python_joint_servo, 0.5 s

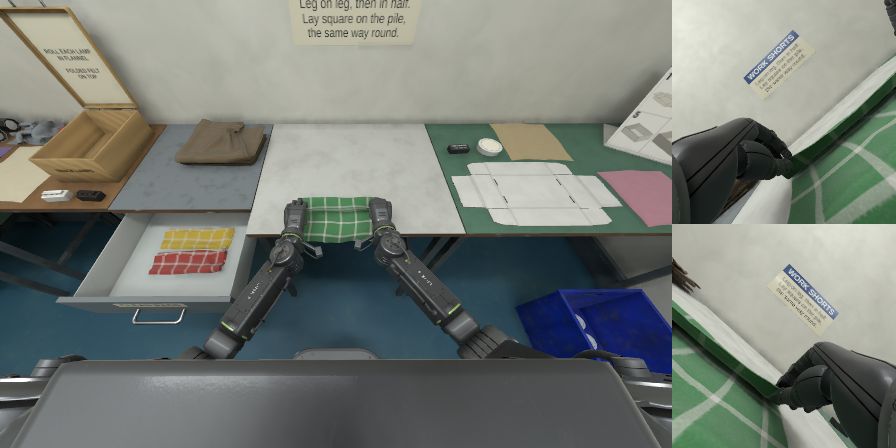R joints 10 19 -36 91 -57 -32 81, 583 -119 805, 70 3 -71, 71 4 70, 0, tips 9 36 105, 16 43 105, 2 42 107, -11 40 102, -24 42 92. L joints 3 12 -29 94 -59 -27 73, 560 101 805, 70 -4 -71, -71 4 -71, 2, tips 13 -45 103, 18 -58 105, 4 -60 105, -10 -56 102, -23 -58 92. Torso joints 730. Base. Head 0 56. Camera 124 0 1388, 56 0 -83, 0 -100 0
right.servo_j([0.169, 0.329, -0.626, 1.581, -1.002, -0.551, 1.414])
right.gripper.move(0.000)
right.move_thumb(0.009, 0.036, 0.105)
right.move_index(0.016, 0.043, 0.105)
right.move_middle(0.002, 0.042, 0.107)
right.move_ring(-0.011, 0.040, 0.102)
right.move_little(-0.024, 0.042, 0.092)
left.servo_j([0.046, 0.210, -0.504, 1.641, -1.038, -0.477, 1.274])
left.gripper.move(0.002)
left.move_thumb(0.013, -0.045, 0.103)
left.move_index(0.018, -0.058, 0.105)
left.move_middle(0.004, -0.060, 0.105)
left.move_ring(-0.010, -0.056, 0.102)
left.move_little(-0.023, -0.058, 0.092)
torso.move(0.730)
base.move(0.000, 0.000, 0.000)
head.move(-0.003, 0.978)

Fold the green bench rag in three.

right.servo_j([0.132, 0.335, -0.614, 1.621, -1.040, -0.552, 1.439])
right.gripper.move(0.020)
right.move_thumb(0.012, 0.023, 0.104)
right.move_index(0.018, 0.056, 0.105)
right.move_middle(0.004, 0.056, 0.105)
right.move_ring(-0.010, 0.056, 0.103)
right.move_little(-0.024, 0.057, 0.092)
left.servo_j([0.020, 0.211, -0.496, 1.669, -1.070, -0.467, 1.292])
left.gripper.move(0.019)
left.move_thumb(0.013, -0.024, 0.104)
left.move_index(0.018, -0.056, 0.105)
left.move_middle(0.004, -0.056, 0.105)
left.move_little(-0.023, -0.059, 0.092)
head.move(-0.005, 0.978)
